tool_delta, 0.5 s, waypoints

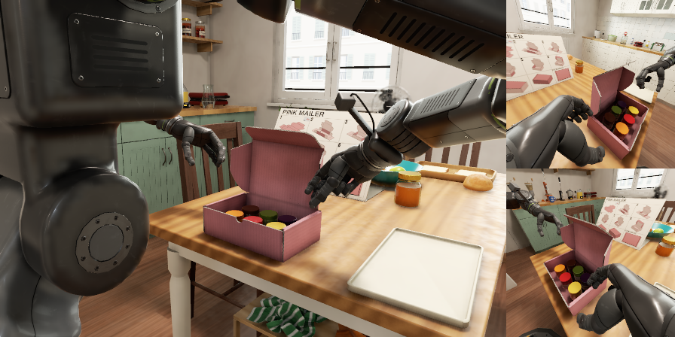R 122 210 683, -61 79 6, 11 1 99, 55, tips 15 12 124, 23 82 126, 6 82 125, -10 41 66, -21 39 59. L -122 194 943, 28 72 -64, -93 3 -37, 60, tips 15 -9 124, 21 -85 125, 4 -85 125, -12 -85 122, -28 -87 109. Base. Camera 353, 0 22 97, 100 -1 0

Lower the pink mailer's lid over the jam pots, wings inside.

R464546451496534504499i501499499m500500500r500500499l499500499 L497475497496521498500t500500500i500500500m500500500r500500500l500500500 B500500500
